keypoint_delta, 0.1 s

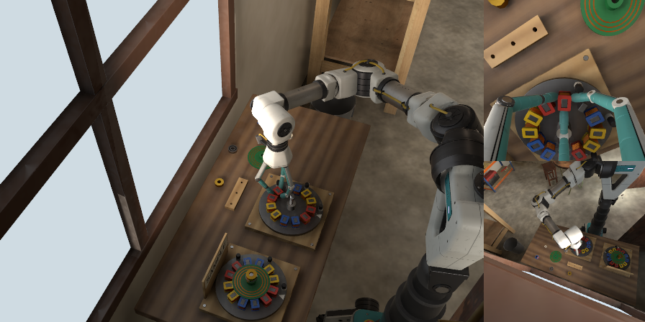R 107 1340 984, 5 100 -6, 99 -4 16, 25, tips 0 -19 199, 15 11 198, -17 9 199. Base. Camera 1386, 0 77 64, 100 0 0

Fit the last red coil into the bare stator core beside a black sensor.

R500489503495501500504500501t500499500i503501500m498501500 B500500500
